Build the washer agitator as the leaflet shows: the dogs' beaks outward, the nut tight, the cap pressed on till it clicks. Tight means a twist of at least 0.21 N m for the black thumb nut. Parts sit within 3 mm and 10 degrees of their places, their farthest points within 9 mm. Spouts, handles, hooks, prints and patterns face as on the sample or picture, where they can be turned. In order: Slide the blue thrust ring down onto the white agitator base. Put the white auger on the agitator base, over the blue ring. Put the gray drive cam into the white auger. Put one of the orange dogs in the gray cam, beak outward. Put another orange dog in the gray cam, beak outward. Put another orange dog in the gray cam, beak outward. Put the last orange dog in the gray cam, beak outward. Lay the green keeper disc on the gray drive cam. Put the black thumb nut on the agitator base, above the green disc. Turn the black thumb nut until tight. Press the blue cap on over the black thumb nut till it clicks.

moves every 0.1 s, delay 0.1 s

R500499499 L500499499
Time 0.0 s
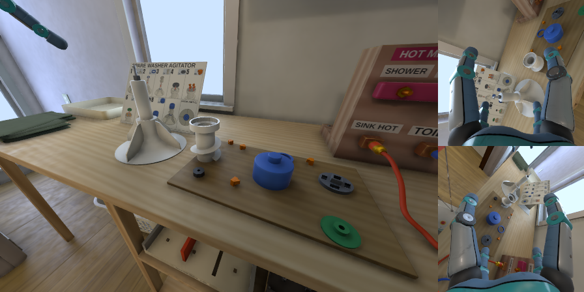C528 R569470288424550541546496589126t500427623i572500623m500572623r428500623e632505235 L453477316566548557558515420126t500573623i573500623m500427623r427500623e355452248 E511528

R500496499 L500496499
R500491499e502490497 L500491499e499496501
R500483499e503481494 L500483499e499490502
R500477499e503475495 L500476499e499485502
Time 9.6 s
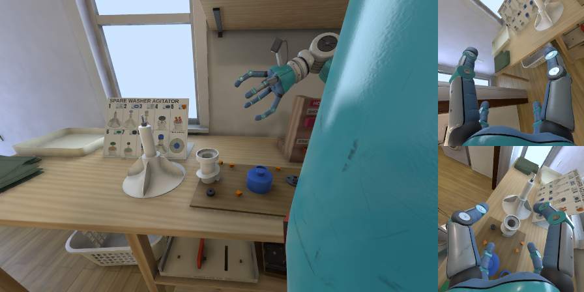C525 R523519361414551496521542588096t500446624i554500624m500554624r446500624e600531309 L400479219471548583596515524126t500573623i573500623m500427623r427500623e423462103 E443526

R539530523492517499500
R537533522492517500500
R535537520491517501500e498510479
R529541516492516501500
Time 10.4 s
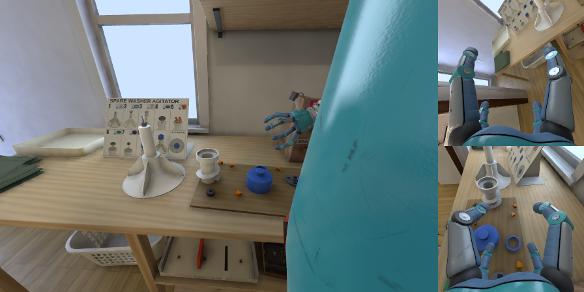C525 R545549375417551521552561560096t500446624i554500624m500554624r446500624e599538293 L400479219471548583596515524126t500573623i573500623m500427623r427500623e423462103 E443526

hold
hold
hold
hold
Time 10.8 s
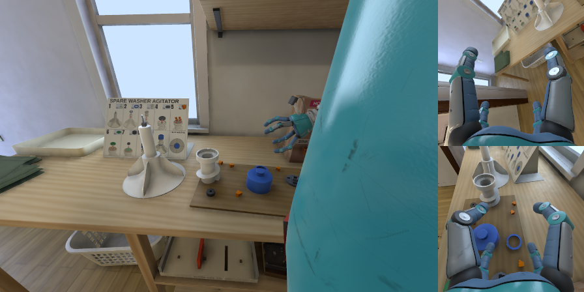C525 R545550375417551521553561559096t500446624i554500624m500554624r446500624e599538292 L400479219471548583596515524126t500573623i573500623m500427623r427500623e423462103 E443526

hold
R500497500
hold
hold
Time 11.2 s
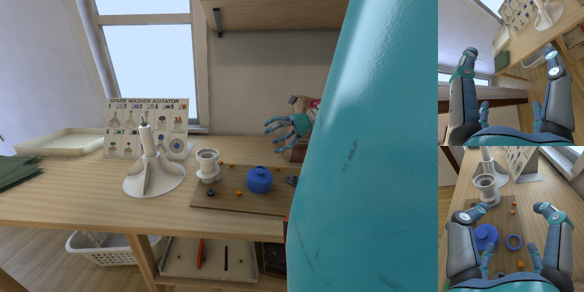C525 R545550375417552521553561559096t500446624i554500624m500554624r446500624e599538293 L400479219471548583596515524126t500573623i573500623m500427623r427500623e423462103 E443526

hold
R500507503500502501500
R499516507499502501500
R498529512500500499500
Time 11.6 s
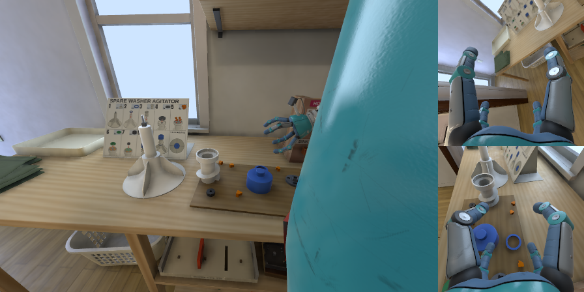C525 R545553376417551522553562558096t500446624i554500624m500554624r446500624e598539293 L400479219471548583596515524126t500573623i573500623m500427623r427500623e423462103 E443526

R497539515501499498500e485508512
R492544512501498498500e481511510
R487541506
R486531500500501500500
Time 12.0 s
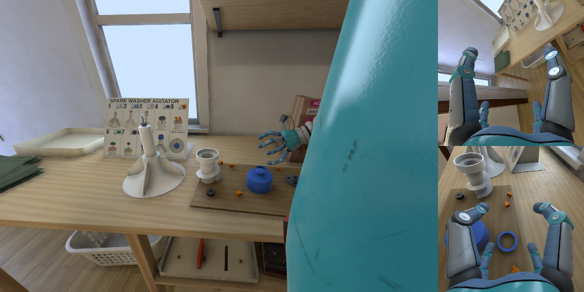C525 R542571381418552521554560560096t500446624i554500624m500554624r446500624e591543297 L400479219471548583596515524126t500573623i573500623m500427623r427500623e423462103 E443526

R488519496500503501500
R493507497500502501500
R498501498
R500499500
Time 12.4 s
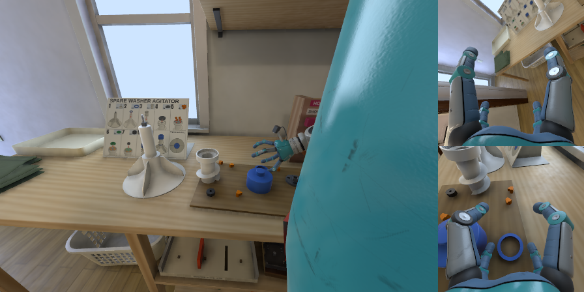C525 R538576381418552523554560559096t500446624i554500624m500554624r446500624e588545295 L400479219471548583596515524126t500573623i573500623m500427623r427500623e423462103 E443526

hold
R500500500
R499504499
R499510499
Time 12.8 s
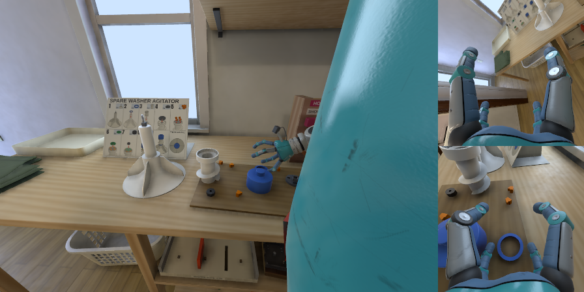C525 R538577380418552523554560559096t500446624i554500624m500554624r446500624e588545295 L400479219471548583596515524126t500573623i573500623m500427623r427500623e423462103 E443526

R499512499
R500510499
R500506499
R500505500499500500500t500506500i497500500m500497500r503500500
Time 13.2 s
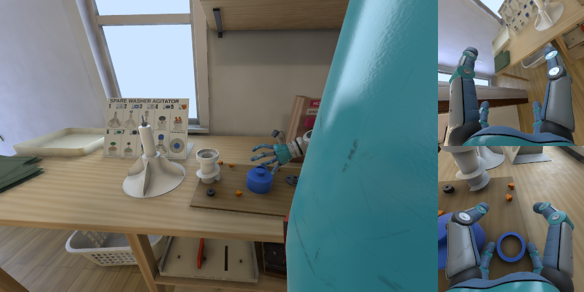C525 R538580381417551524554560559094t500446624i554500624m500553623r448500623e587546296 L400479218471548583596515524126t500573623i573500623m500427623r427500623e423462103 E443526

Ri490500500m500496500r504500500
Rm500496500r504500500
Ri496500500m500495500r505500500
Rt500501500i497500500m500496500r503500500
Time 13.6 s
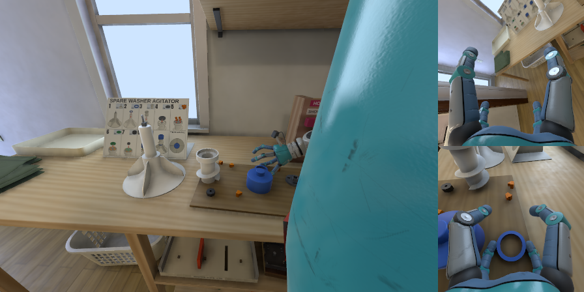C525 R538581381418552523554560558083t500451624i546500624m500547623r454500623e587545296 L400479219471548583596515524126t500573623i573500623m500427623r427500623e423462103 E443526

Rt500502500m500501500r499500500
Rt500503500m500501500r499500500
Rt500504500
Ri494500499m500493499r507500499
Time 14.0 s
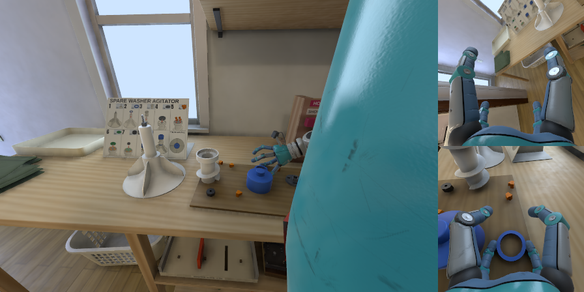C525 R538581380418552523554560558079t500454624i545500624m500547623r454500623e587545296 L400479219471548583596515524126t500573623i573500623m500427623r427500623e423462103 E443526

Rt500511498i481500496m500480497r520500497
R500500499t500519496i469500491m500468492r532500492
R500494500t500499500i505500501m500499501r500500501
R500488500t500492501r499500500
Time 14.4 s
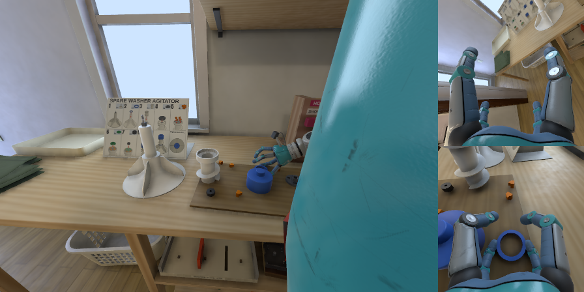C525 R538581380417552523554561558064t500467621i524500619m500544623r457500623e587545295 L400479219471548583596515524126t500573623i573500623m500427623r427500623e423462103 E443526

R500486500i520500504r499500500
R501487500m500498500
R501491500r502500500
Rm500497499
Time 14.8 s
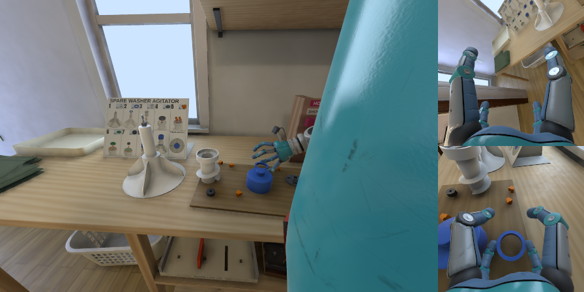C525 R538576380417552523554561558076t500456623i543500623m500546624r454500623e588545295 L400479219471548583596515524126t500573623i573500623m500427623r427500623e423462103 E443526

Rr503500500
Rm500496499
Rr504500500
R499496500e497502500
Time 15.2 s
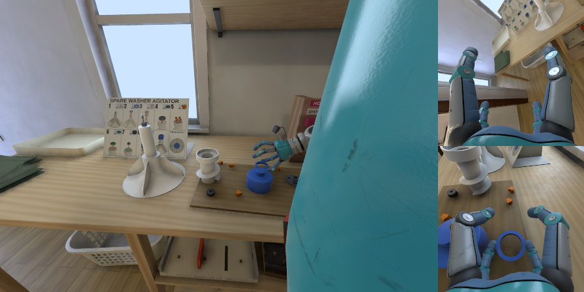C525 R538576380417552523554561558075t500456623i544500623m500545623r454500623e588545295 L400479219471548583596515524126t500573623i573500623m500427623r427500623e423462103 E443526

R499488501501499499500
R496477502502498498500m500496500r505500499
R490465502503497497500
R481459502503497497500
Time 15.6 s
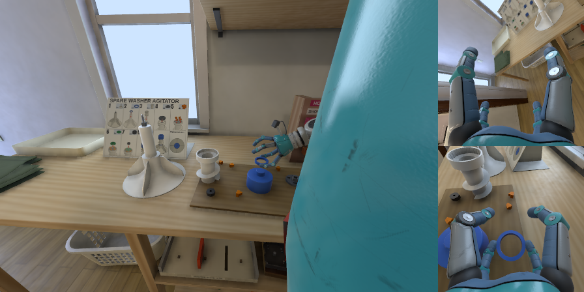C525 R536567381418553522554558561076t500456623i544500623m500545623r455500623e590543296 L400479219471548583596515524126t500573623i573500623m500427623r427500623e423462103 E443526

R471459503502496497500r505500500e499495517
R463463504501496498500m500495500e492498522
R457467505501497499500e487499524
R455471503501498499500r506500500e485499524
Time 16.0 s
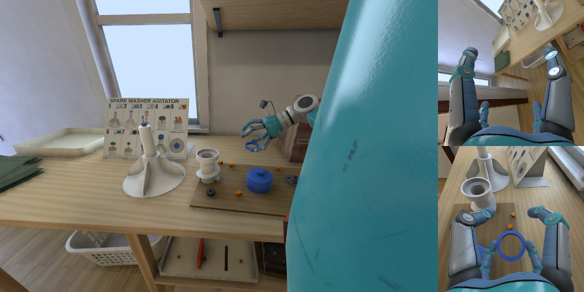C525 R521551382419555519553554565076t500456623i544500623m500545623r455500623e588542305 L400479219471548583596515524126t500573623i573500623m500427623r427500623e423462103 E443526

R454472501500498500500m500494500e482499525
R453473500498499501500e478499525
R453474500497499501500e475498525
R454474499497499502500e473498524
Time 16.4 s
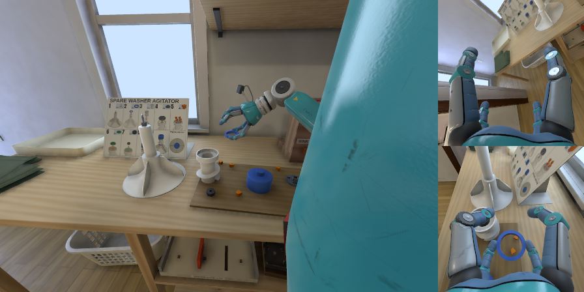C525 R501540382419556516551556565075t500456623i544500623m500545623r455500623e579541316 L400479219471548583596515524126t500573623i573500623m500427623r427500623e423462103 E443526

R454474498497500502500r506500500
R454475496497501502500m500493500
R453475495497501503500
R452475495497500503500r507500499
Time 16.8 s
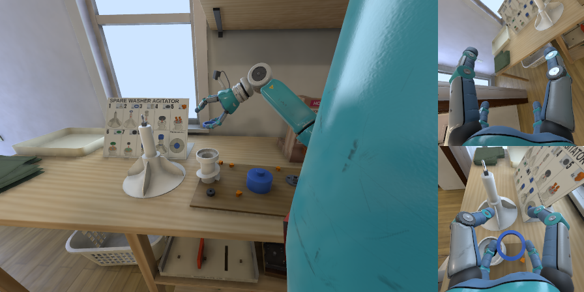C525 R481530380417554514550561562075t500456623i544500623m500545623r455500623e566539326 L400479219471548583596515524126t500573623i573500623m500427623r427500623e423462103 E443526

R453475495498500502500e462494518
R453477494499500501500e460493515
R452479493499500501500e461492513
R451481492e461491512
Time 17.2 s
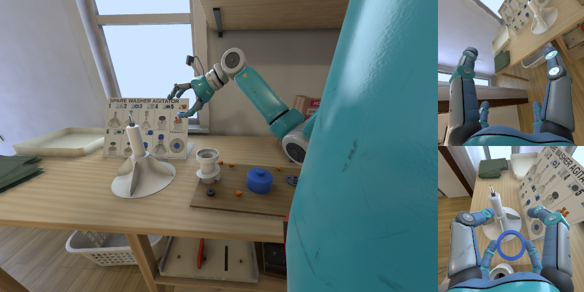C525 R460520378416553513549563561075t500456623i544500623m500545623r455500623e550536333 L400479219471548583596515524126t500573623i573500623m500427623r427500623e423462103 E443526

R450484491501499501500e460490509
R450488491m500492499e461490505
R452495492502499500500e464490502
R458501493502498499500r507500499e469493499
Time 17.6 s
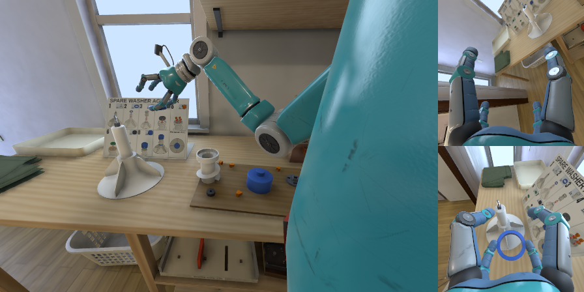C525 R439516374416552512548562562075t500456623i544500623m500545623r455500623e533532336 L400479219471548583596515524126t500573623i573500623m500427623r427500623e423462103 E443526

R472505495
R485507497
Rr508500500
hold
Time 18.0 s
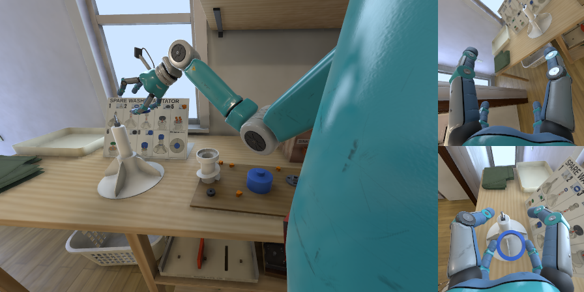C525 R431518373416553512547561563075t500456623i544500623m500544623r455500623e527531335 L400479219471548583596515524126t500573623i573500623m500427623r427500623e423462102 E443526

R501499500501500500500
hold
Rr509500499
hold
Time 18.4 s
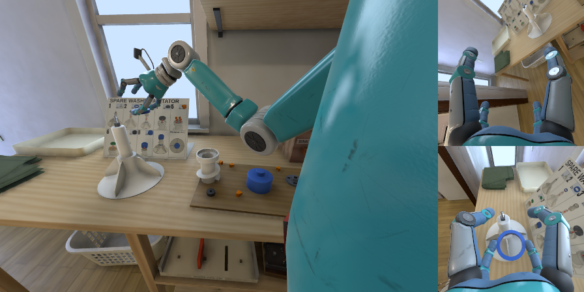C525 R431518373416553512547561564075t500456623i544500623m500544623r455500623e527531335 L400479219471548583596515524126t500573623i573500623m500427623r427500623e423462103 E443526

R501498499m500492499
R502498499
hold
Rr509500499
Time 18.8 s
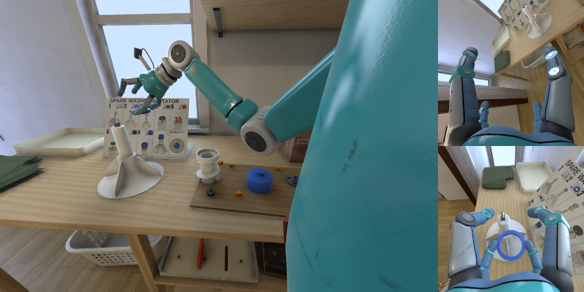C525 R431518373416553512547561564075t500456623i544500623m500544623r455500623e528531335 L400479219471548583596515524126t500573623i573500623m500427623r427500623e423462103 E443526

hold
hold
R494495500
R487492500499499500500
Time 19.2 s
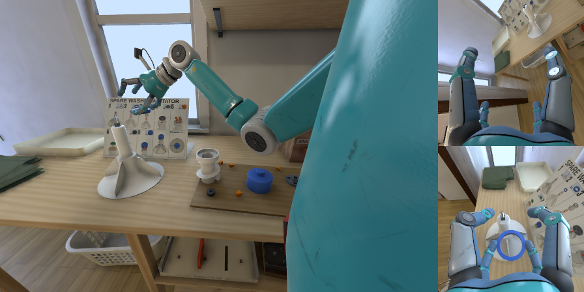C525 R430518373416553512547561564075t500456623i544500623m500544623r455500623e527531335 L400479219471548583596515524126t500573623i573500623m500427623r427500623e423462103 E443526

R474492498
R464494496499500500500
R459497495
R462500495r510500499
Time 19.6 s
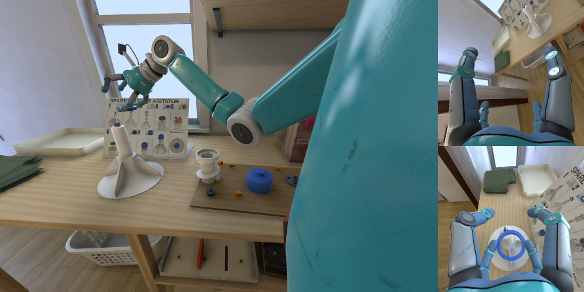C525 R416515372416553511547561563075t500456623i544500623m500544623r455500623e516525336 L400479219471548583596515524126t500573623i573500623m500427623r427500623e423462103 E443526

R474505497m500491499
R488508499501500501500e490500494
R497505500
R500501500
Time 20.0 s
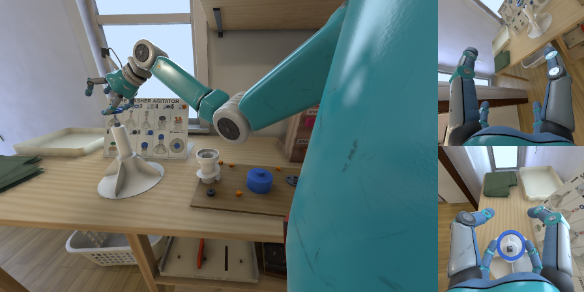C525 R409518371415552512546561564075t500456623i544500623m500544623r456500623e511523333 L400479219471548583596515524126t500573623i573500623m500427623r427500623e423462102 E443526

hold
Rr510500498
hold
R501501499500500499500
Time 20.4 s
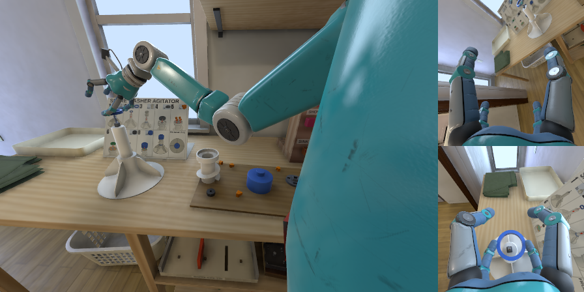C525 R409518371415552512547561564075t500456623i544500623m500545623r456500623e511523333 L400479219471548583596515524126t500573623i573500623m500427623r427500623e423462102 E443526

R502508498
R503515497501500498500
R502518498m500490499r509500499
R501517499
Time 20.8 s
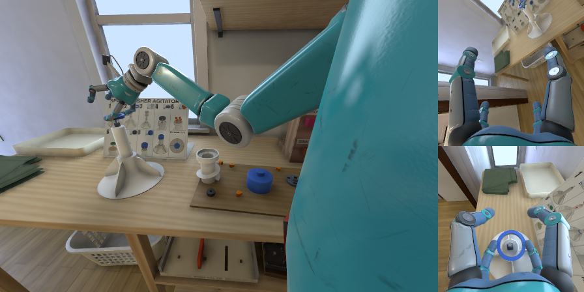C525 R409524371417554512548560564075t500456623i544500623m500545623r456500623e512525332 L400479219471548583596515524126t500573623i573500623m500427623r427500623e423462102 E443526

R501514499
R501510499
R501508499r509500500
R501510500
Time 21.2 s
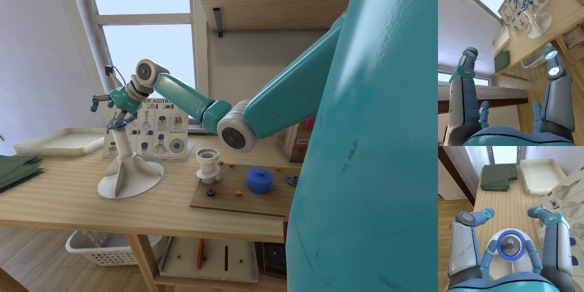C525 R409530371417554512548560564075t500456623i544500623m500545623r456500623e513528331 L400479219471548583596515524126t500573623i573500623m500427623r427500623e423462102 E443526

R501515500m500489498
R501521500e502509492
R500526500m500490499
R500530499
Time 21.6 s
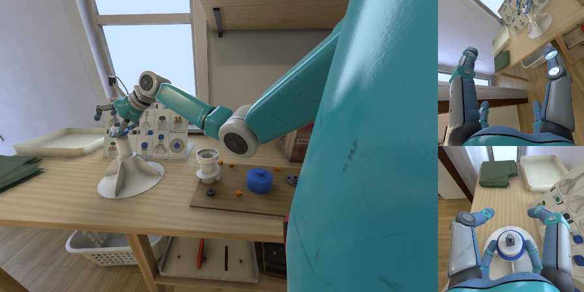C525 R409539371417554512548560564074t500456623i544500623m500543623r455500623e514530329 L400479219471548583596515524126t500573623i573500623m500427623r427500623e423462103 E443526

R501532499r511500499
R501530499m500491499
R501527499
R501522499
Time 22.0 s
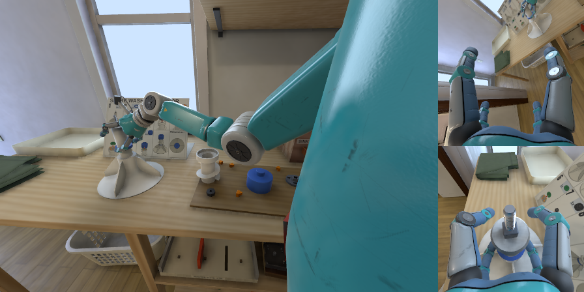C525 R409552371417554512548560564074t500456623i544500623m500544623r455500623e516533326 L400479219471548583596515524126t500573623i573500623m500427623r427500623e423462103 E443526

R501515499r511500498
R501508499r512500498
R501503500
Rm500491500
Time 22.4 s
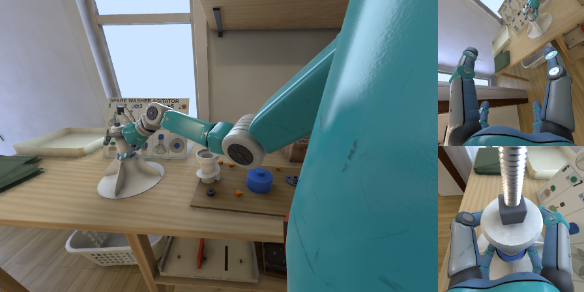C525 R409557371416554512548560564075t500456623i544500623m500544623r456500623e516534326 L400479219471548583596515524126t500573623i573500623m500427623r427500623e423462103 E443526

hold
Rr511500499
R501499500
R505499499e502504496
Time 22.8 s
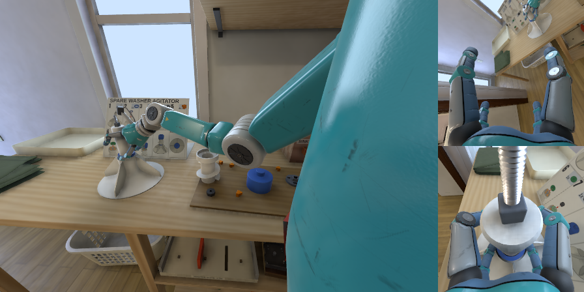C525 R409557371417554512548560564075t500456623i544500623m500544623r456500623e516534326 L400479219471548583596515524126t500573623i573500623m500427623r427500623e423462103 E443526

R509499498
R514499497
R519499496
R522499496m500490499
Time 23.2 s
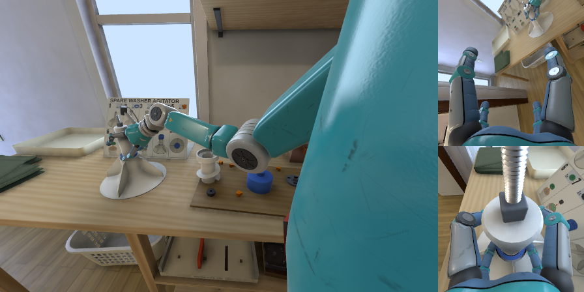C525 R414557369416553512548560564075t500456623i544500623m500544624r456500623e520537324 L400479219471548583596515524126t500573623i573500623m500427623r427500623e423462103 E443526

R522499496500500500500
R522499496
R522499495
R522498495m500490498r510500499
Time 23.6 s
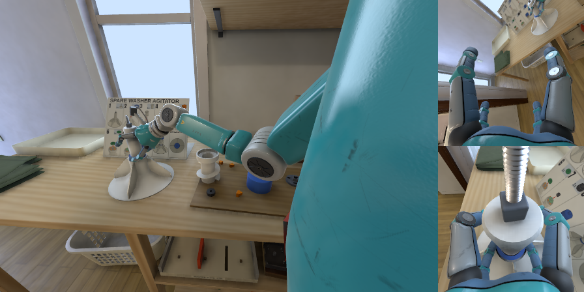C525 R423557368416553512548560565075t500456623i544500623m500544624r456500623e529541323 L400479219471548583596515524126t500573623i573500623m500427623r427500623e423462103 E443526

R522498495
R522499496
R521498496e517507494
R520498496
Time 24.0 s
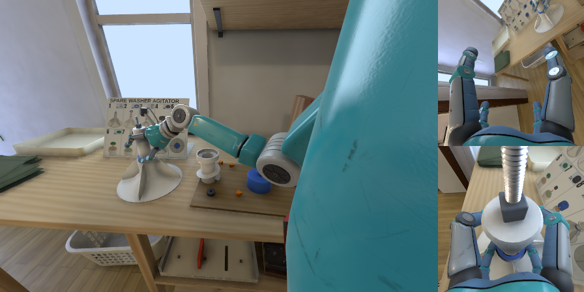C525 R432557366416553512548560564075t500456623i544500623m500544623r456500623e537544321 L400479219471548583596515524126t500573623i573500623m500427623r427500623e423462103 E443526

R516498496
R509498498
Rr510500498
hold
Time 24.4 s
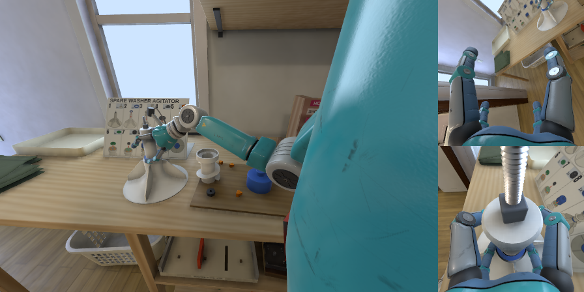C525 R436557365416553512548560564075t500456623i544500623m500544623r456500623e540545320 L400479219471548583596515524126t500573623i573500623m500427623r427500623e423462103 E443526

Rm500489499
Rt500494500i506500500m500495500r504500499
Rt500491500i509500500m500500501r499500500
Rm500501500r498500500
Rm500502500r497500501
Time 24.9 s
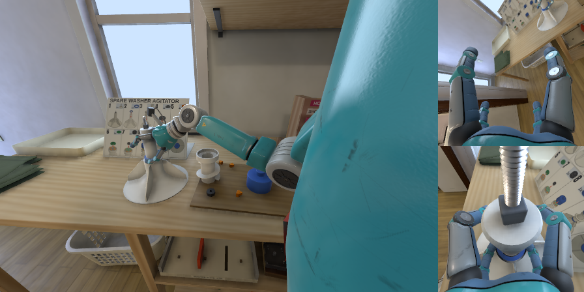C525 R436557365416554512548560564084t500449623i551500623m500546624r454500623e540545320 L400479219471548583596515524126t500573623i573500623m500427623r427500623e423462103 E443526

Rm500503500r497500501
Rm500504500r496500500
Rm500505500r496500500
Rm500505500r496500500
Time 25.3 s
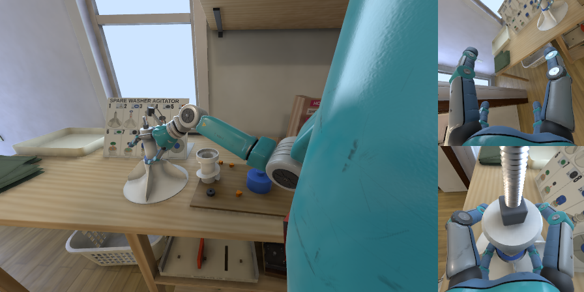C525 R436557365416554512548560564089t500448623i553500623m500549623r450500623e540545320 L400479219471548583596515524126t500573623i573500623m500427623r427500623e423462103 E443526

Rr497500500
hold
R503498499
R509493498
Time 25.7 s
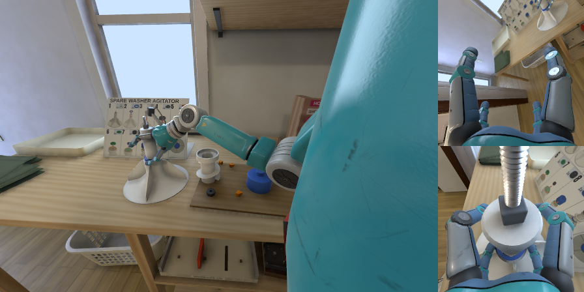C525 R436557365416554512548560564091t500448623i553500623m500552623r447500623e541545320 L400479219471548583596515524126t500573623i573500623m500427623r427500623e423462103 E443526

R517486498
R526478497
R532474495
R535472495e526500499
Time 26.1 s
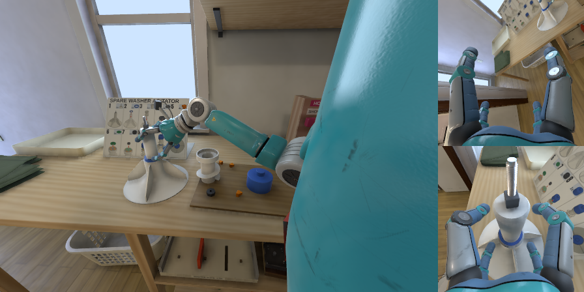C525 R446549363416554512548560564091t500447623i553500623m500552623r447500623e549545321 L400479219471548583596515524126t500573623i573500623m500427623r427500623e423462103 E443526

R533475496500500499500
R528483498499499495500
R524491500498498491500
R523498503498497486500
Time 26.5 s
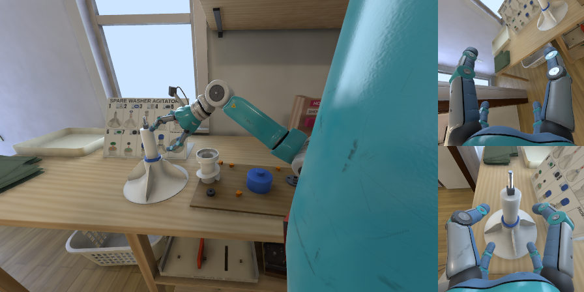C525 R458542362420559510551557564092t500447623i553500623m500552623r447500623e557543323 L400479219471548583596515524126t500573623i573500623m500427623r427500623e423462103 E443526

R522502504498496483500
R522504503498496482500
R522504503498497482500
R522504503499497482500
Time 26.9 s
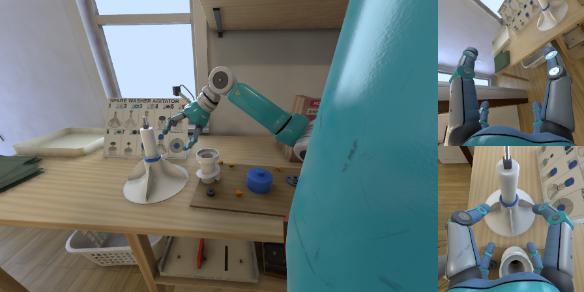C525 R469545364438578505561544566092t500447623i553500623m500552623r447500623e560536332 L400479219471548583596515524126t500573623i573500623m500427623r427500623e423462103 E443526

R521506503500497482500
R520507503501497481500e498487513
R519508502500497481500
R518508502500497482500
